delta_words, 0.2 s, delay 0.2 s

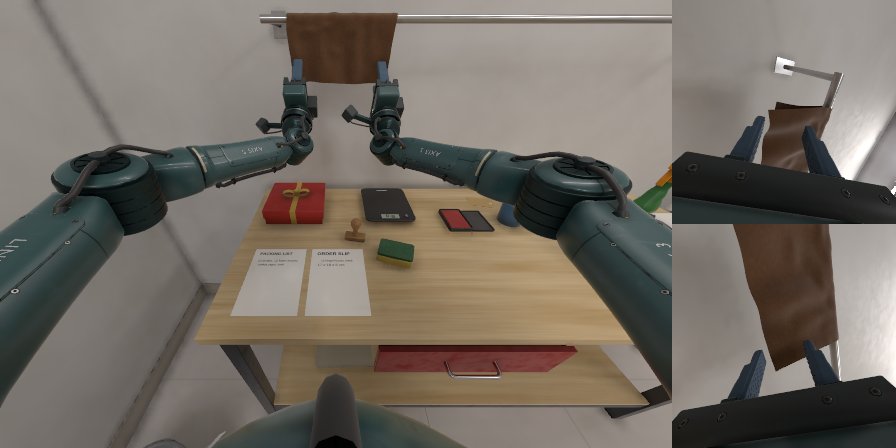R 108 60 662, -2 -52 85, 1 -85 -52, 50. L -89 55 655, -1 -53 85, 2 -85 -53, 50. Base. Head 0 38. Camera 1216, 0 62 79, 100 0 0

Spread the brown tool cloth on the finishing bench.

R right 0 tipaway 0 close 9 L right 0 close 10 B500500500
